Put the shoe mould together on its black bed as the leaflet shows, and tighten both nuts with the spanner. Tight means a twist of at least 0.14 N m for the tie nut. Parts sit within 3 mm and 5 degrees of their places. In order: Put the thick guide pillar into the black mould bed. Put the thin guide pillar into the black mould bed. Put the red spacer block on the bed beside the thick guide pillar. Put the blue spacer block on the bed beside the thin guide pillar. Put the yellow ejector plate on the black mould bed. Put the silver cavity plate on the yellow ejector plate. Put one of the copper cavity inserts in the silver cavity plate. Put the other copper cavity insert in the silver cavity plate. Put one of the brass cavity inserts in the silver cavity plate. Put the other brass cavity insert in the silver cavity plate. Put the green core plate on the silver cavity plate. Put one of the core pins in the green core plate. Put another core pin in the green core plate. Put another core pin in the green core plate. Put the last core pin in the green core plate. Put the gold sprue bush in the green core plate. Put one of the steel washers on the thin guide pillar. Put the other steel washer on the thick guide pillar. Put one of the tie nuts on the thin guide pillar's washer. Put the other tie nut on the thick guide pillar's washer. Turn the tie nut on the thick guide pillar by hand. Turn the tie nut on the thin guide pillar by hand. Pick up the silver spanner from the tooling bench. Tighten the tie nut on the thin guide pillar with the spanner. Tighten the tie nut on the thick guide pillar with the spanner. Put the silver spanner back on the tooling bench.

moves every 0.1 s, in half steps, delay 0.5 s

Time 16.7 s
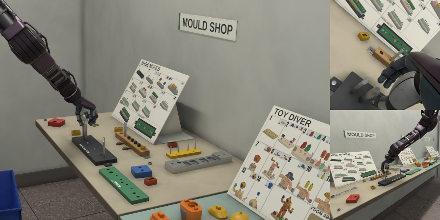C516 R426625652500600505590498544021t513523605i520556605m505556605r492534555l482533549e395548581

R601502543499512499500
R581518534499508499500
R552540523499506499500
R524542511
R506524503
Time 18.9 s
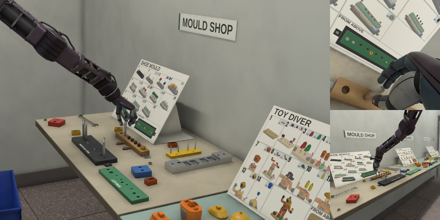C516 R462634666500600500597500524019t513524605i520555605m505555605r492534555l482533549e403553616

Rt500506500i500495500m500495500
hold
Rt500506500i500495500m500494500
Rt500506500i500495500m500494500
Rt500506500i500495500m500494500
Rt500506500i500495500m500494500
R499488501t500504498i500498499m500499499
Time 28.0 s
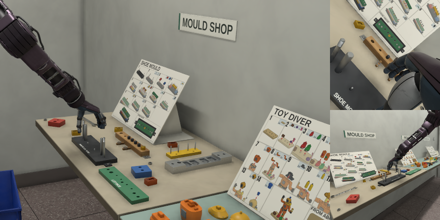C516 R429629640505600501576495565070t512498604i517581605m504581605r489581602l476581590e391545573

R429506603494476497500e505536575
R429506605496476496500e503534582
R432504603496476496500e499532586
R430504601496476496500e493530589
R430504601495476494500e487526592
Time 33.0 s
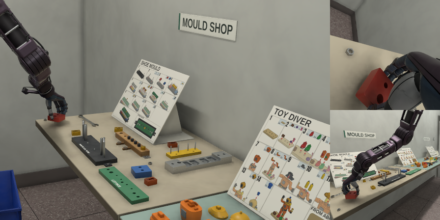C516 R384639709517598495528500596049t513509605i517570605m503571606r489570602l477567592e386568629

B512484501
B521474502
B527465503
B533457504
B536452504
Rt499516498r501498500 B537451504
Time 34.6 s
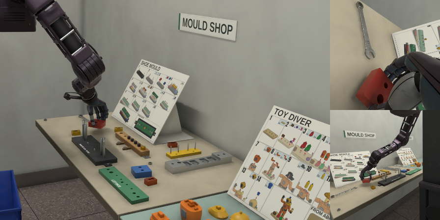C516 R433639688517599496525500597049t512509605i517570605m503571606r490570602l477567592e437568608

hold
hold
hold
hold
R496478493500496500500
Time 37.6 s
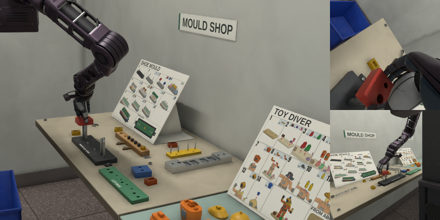C516 R423627655520597512450500587049t513509605i517570605m503571606r490570602l477567592e456550581

R494502500
hold
R499502499
R500508500
R499518501
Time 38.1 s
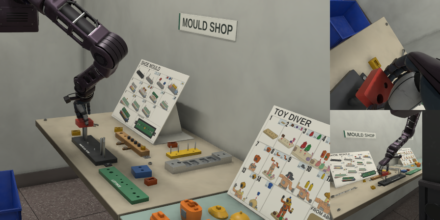C516 R423629655520597512450500587049t513508605i517570605m503570606r490569602l477567592e455551582

R499528501
R499536501
R499542501
R499540501
R499532501
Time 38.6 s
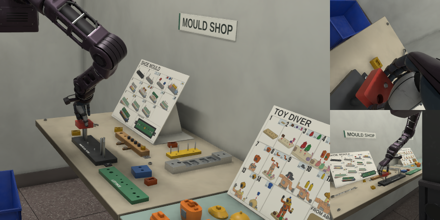C516 R422631655520597512450500587049t513508605i517570605m503570606r490569602l477567592e454552582

R499520501
R499512501
R500506500
R499502501
hold
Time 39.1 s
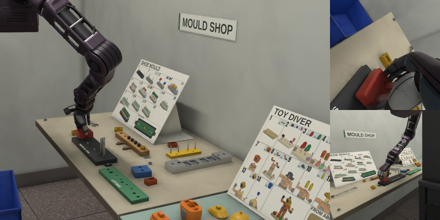C516 R423641655520597512450500587049t513508605i517570605m503570606r490569602l477567592e450557583

hold
hold
Rt500508499i500496500m500497499r500499500
Rt501500500i500500501m500499500r500499500
Rt500498500i500502500m500502500r500502500l500502500
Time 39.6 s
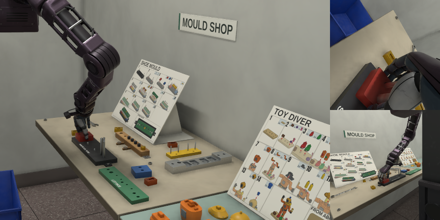C516 R423642655520597512450500587049t513508605i517570605m503570606r490569602l477567592e449558584

Rt500496500i500504500m500505500r500505500l500505500
Rt499490500i500510500m500511500r500512500l500512498
Rm500509500r500510500l500511498
Rt500494500i500505500m500505500
Rt500499500
R500488500l500502499
R500464500
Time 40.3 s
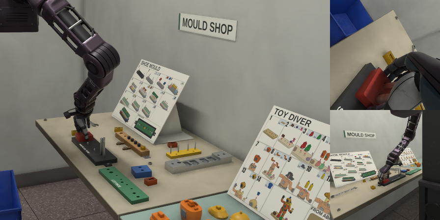C516 R423642655520597512450500587060t513503605i517576606m503576606r490575603l477573592e449558584

R499434499500502500500
R500406494500506500500e535448478
R506388480499514501500e534440460
R514384462498524504500
R522408433497542506500
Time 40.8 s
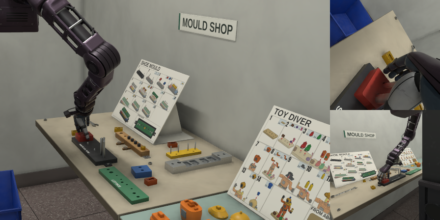C516 R423639655520597512450500587071t513498605i517581606m503581606r490581602l477580590e451556583

R531450405497560508500
R540492388498570510500
R550522384498574510500
R561538390500574508500e447468415
R572542399500572508500
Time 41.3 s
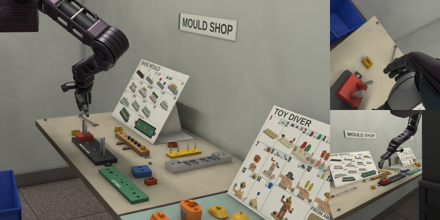C516 R426612644519598506472500596071t513498605i517581606m503581606r490581602l477580590e456543568

R583540408503570509500
R593540415504568507500
R600538422504564507500
R608536428504562507500
R611534434505562506500
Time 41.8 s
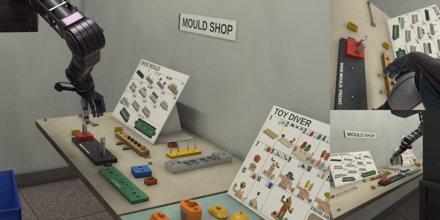C516 R442619615510599496536500593071t513498605i517581606m503581606r490581602l477580590e442536543

R612534436506562503500
R596540445506554503500e509522519
R572548460504540502500
R543540479501524501500
R516522493
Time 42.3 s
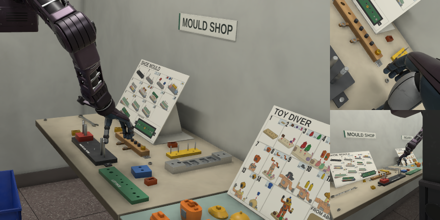C516 R466628597502600497578500563071t513498605i517581606m503581606r490581602l477580590e438534539

hold
hold
hold
R499498501
R499502501
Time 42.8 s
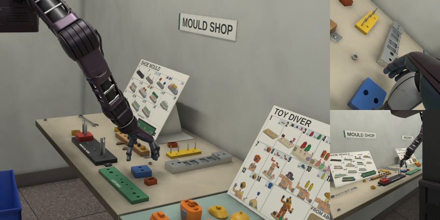C516 R482637587499600500593501536071t513498605i517581606m503581606r490581602l477580590e440540543

R499516499500502497500
R497530497
R496536498
R499534501
R499526501
R499516501
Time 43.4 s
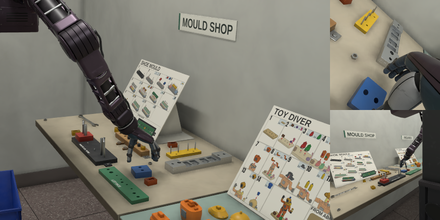C516 R482639587500600500593500536071t513498605i517581606m503581606r490581602l477580590e439541544

R499508501
hold
hold
hold
hold
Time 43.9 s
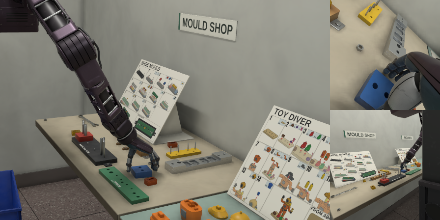C516 R481646586500600500593500536071t513498605i517581606m503581606r490581602l477580590e437547547

hold
R500498503
hold
R500498503
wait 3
Rt500505500i500496500m500496500r500496500l500495502
hold
Rm500496500r500496500l500495501
Rt500504500i500497500m500495500r500496500l500495500
Rt500504500i500497500m500495500r500496500l500496500
Rt500504500i500497500m500495500r500496500l500495500
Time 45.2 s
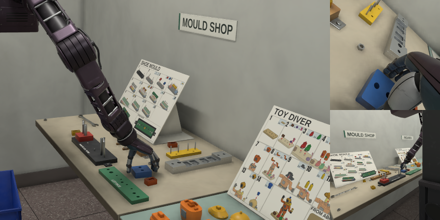C516 R482646587501600500593499536069t513499605i517580606m503580606r490580602l477579590e437547547

Rt500504500i500497500m500495500r500496500l500495500
Rt500499500i500497500m500495500r500496500l500495500
Ri500496500m500500499r500495500l500495500
Rr500495500l500495500
Ri500496500m500501500r500499500l500495500
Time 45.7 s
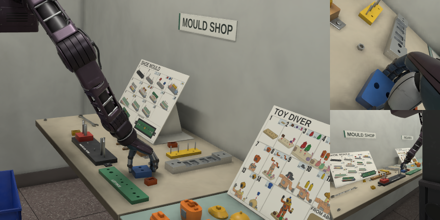C516 R482646587501600500593499536056t513505605i517574606m503573606r490574602l477570592e437548547

Rr500501500l500495500
Ri500501500r500500499l500502500
Rt500508500i500498500m500498500l500507500
Rt500514500i500495500m500496500r500498500
Rt500517499i500492499m500496499
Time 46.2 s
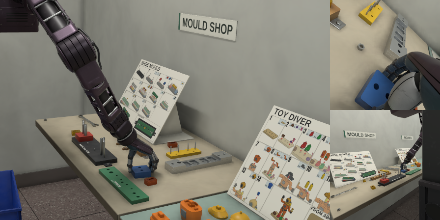C516 R482646587501600500593500536055t513503605i517570606m503572605r490569603l477562592e437547547

R499490501t500515499r500497500
R496472504t500515499i500490499m500495499l500499500
R487452512500498500500
R467436526500496500500t500515499
R448428541500494500500
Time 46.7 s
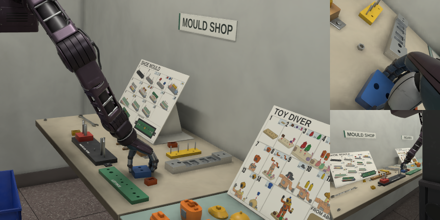C516 R482646587501600500593500536052t513506605i517570606m503570606r489570602l477567592e437548547

R432428553500492500500
R422434560500492500500e502474487
R416438565501490501500e503484494
R414444567501490501500
R413452568500490500500
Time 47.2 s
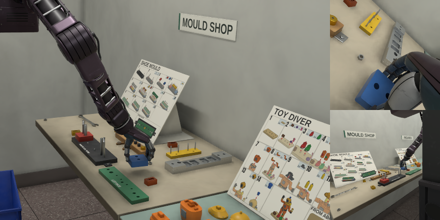C516 R476634591501600500593499538051t513506605i517570605m503570605r489570602l477566592e438539541

R423476558500490500500
R445512544
R469528526500496503500
R487518512
hold
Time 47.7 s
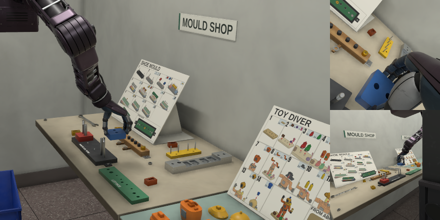C516 R455619607501600500589499545051t513506605i517570605m503570605r489570602l477566592e438537540

hold
hold
R499506501499498499500
R500514500499494499500
R500518500
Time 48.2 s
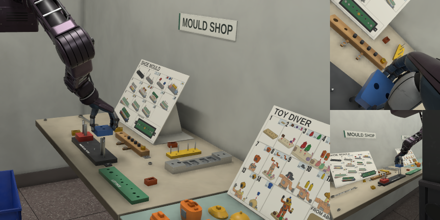C516 R447621614500600500588500548051t513506605i517570605m503570605r489570602l477566592e437544544

R501518501
R500518503
R500516503
R500510503
R501506501
R500502503
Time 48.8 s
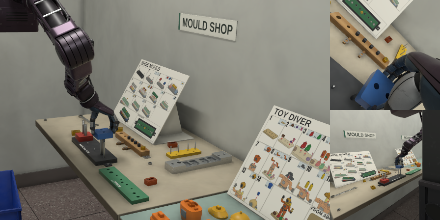C516 R447625613500600500586500551051t513506605i517570605m503570605r489570602l477566592e436545545

R497502503
hold
R496502501
R497502500
R499502499
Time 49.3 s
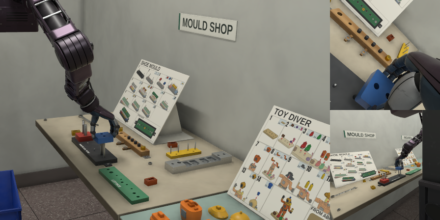C516 R447628613500600499586500551051t513506605i517570605m503570605r489570602l477566592e436547546

R500508500
R501516501e504506507
R500528503t499515499r501497500e501512513
R500536503e495518513
R499540501e491522514
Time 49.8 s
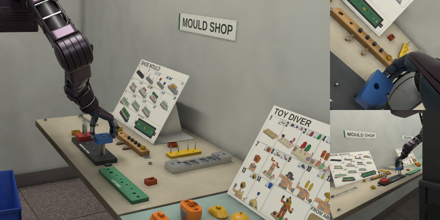C516 R447629613500600500586500551051t513506605i517570605m503570605r489570602l477566592e436547546

R499540501e493522513
R499530501e494516511
R499520501
R500512503
R500506503
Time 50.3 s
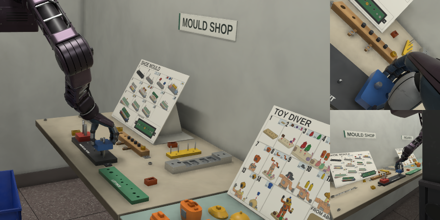C516 R447637613500600499586500551051t513506605i517570605m503570605r490570602l477566592e435551548

R500502500
hold
hold
hold
R500500503t500508500i500495500m500498500r500498500
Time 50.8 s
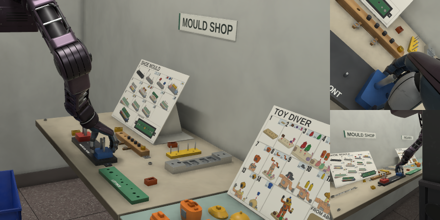C516 R447642614500600500586500551051t513506605i517570605m503570605r490570602l477566592e434554551

Rt501500500i500499500m500499500r500499500
Rt500498500i500502500m500502500r500502500l500502500
R499498501t500496500i500504500m500504500r500505500l500504500
Ri500505500m500505500r500505500l500505500
Ri500505500m500505500r500505500l500505500
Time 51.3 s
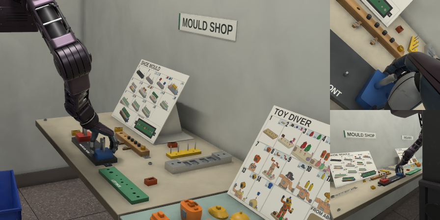C516 R447642613500600499586500551052t513505605i517570605m503570605r490570602l477566592e434554551

Rt500501500l500508499
Rt500501500r500502500
R499490501
R500472500
R505452490500510500500
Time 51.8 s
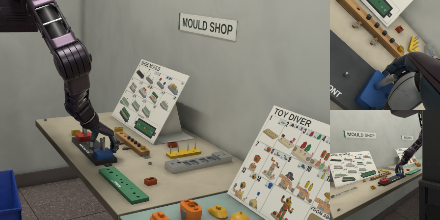C516 R447642613500600500586500551061t513501605i517575606m503575605r490575602l476572592e434554551

R511438471500524500500
R517436448500542500500
R526442429500558500500
R531452419500568500500e501454466
R531460416500568500500e504454472
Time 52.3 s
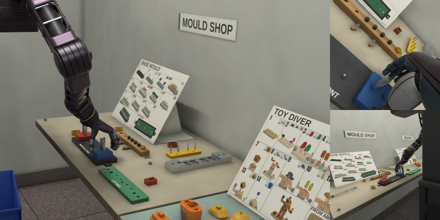C516 R447637613500600500588500548062t513502605i518576605m503576605r490577602l476578591e435551548

R531462416499568499500
R529462417499568499500
R528464424500564500500
R523470437500552500500
R517480457499536501500
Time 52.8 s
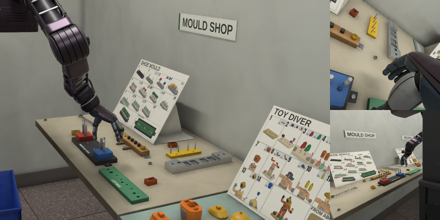C516 R454623594500600500600500500062t513502605i517576605m503576605r490577602l476578591e435540539

R508492479497518500500
R502498496
hold
hold
hold
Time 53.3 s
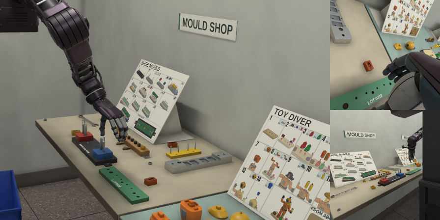C516 R460615576500600500588500452062t513502605i517576605m503576605r490577602l476578591e435530534

B500500501
B503501508
B509502520
B516504535
B522506548
B526508559
B529509566
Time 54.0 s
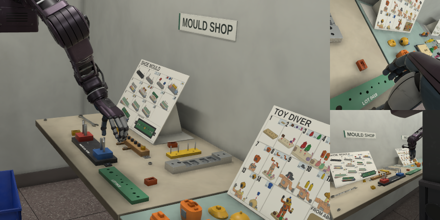C516 R460615575500600499587500450062t513502605i517576605m503576605r490577602l476578591e436530535

B531510570
B532510572
B532510572
B529509567
B526508559
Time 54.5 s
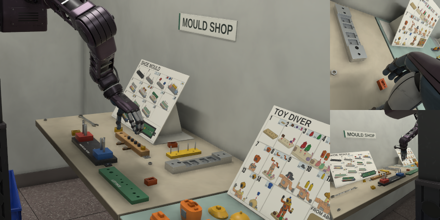C516 R475615602500600499594500465062t513502605i517576605m503576605r490577602l476578591e459530561

R497498500 B522506549
B516504536
B510503523
hold
hold
